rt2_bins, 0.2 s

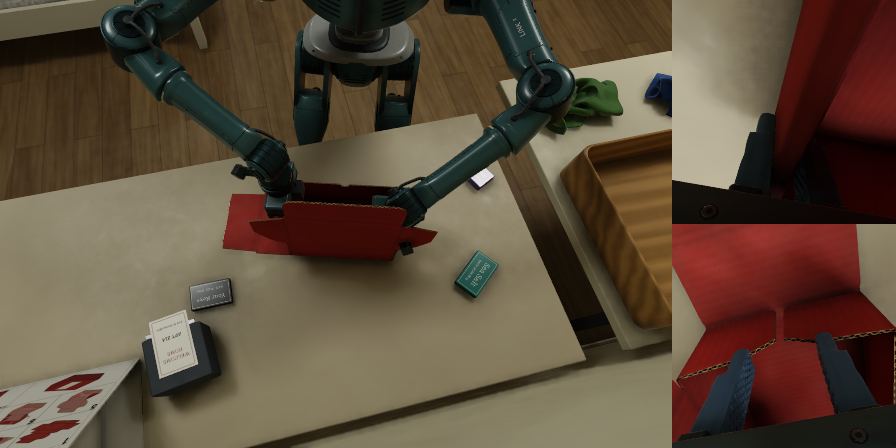R 471 -122 85, 0 10 -99, -100 0 0, 47. L 428 114 41, -41 -1 -91, 1 -100 0, 15. Base. Camera 831 0 896, -38 -2 -92, -8 100 1

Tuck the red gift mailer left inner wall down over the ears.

0 128 128 128 128 128 128 147 127 129 125 128 129 128 235 128 128 128
